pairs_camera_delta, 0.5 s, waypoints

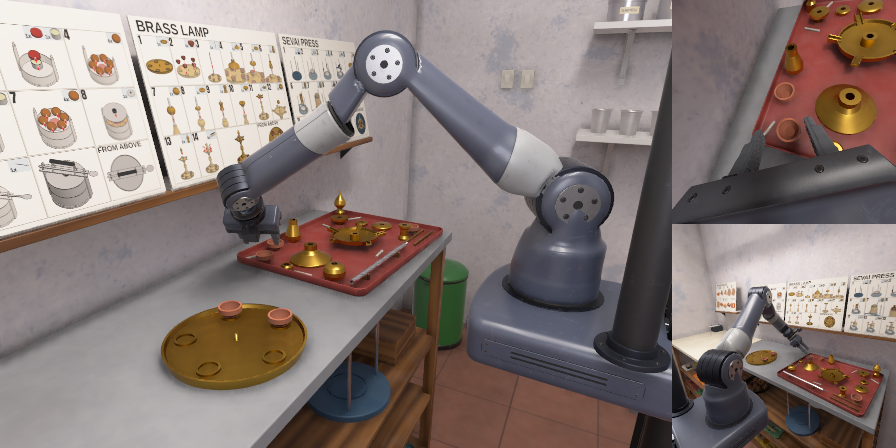R -169 33 1048, 4 45 89, 100 3 -6, 58. Base. Camera 427, 0 -95 -31

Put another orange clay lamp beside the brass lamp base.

position x=+2 y=+13 z=+19 rotation rx=+0.0 ry=+0.4 rz=+0.0 | base forward=+0 left=+0 turn_left=+0.0
